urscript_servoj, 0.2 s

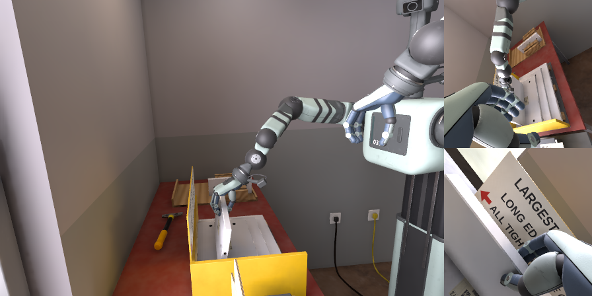R joints 102 5 52 63 41 14 -23, 683 -61 191, 14 3 -99, 99 -5 14, 12, tips 12 25 104, 17 50 105, 4 49 104, -11 47 102. L joints 160 55 48 106 56 -51 -93, 417 228 457, 0 1 -100, -35 94 1, 36, tips 12 -15 104, 18 -64 105, 3 -64 105, -10 -64 102. Torso joints 826. Base. Camera 855 674 576, -23 -95 -22, -97 25 -4
servoj([1.7890, 0.0910, 0.9141, 1.1069, 0.7228, 0.2367, -0.3992]) # right
rq_move(218) # right
set_thumb([0.012, 0.025, 0.104]) # right
set_index([0.017, 0.050, 0.105]) # right
set_middle([0.004, 0.049, 0.104]) # right
set_ring([-0.011, 0.047, 0.102]) # right
servoj([2.7875, 0.9619, 0.8442, 1.8416, 0.9694, -0.8871, -1.6288]) # left
rq_move(141) # left
set_thumb([0.012, -0.015, 0.104]) # left
set_index([0.018, -0.064, 0.105]) # left
set_middle([0.003, -0.064, 0.105]) # left
set_ring([-0.010, -0.064, 0.102]) # left
set_torso([0.826])
set_base([0.000, 0.000, 0.0000])

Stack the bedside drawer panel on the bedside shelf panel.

servoj([1.8022, 0.1356, 0.8797, 1.3671, 0.6959, 0.5472, -0.2832]) # right
rq_move(255) # right
set_thumb([0.014, 0.059, 0.087]) # right
set_index([0.017, 0.032, 0.096]) # right
set_middle([0.004, 0.038, 0.099]) # right
set_ring([-0.010, 0.039, 0.099]) # right
servoj([2.7848, 0.9577, 0.8431, 1.8343, 0.9686, -0.8900, -1.6321]) # left
rq_move(142) # left
set_middle([0.004, -0.064, 0.105]) # left
set_base([0.000, 0.000, 0.0002])
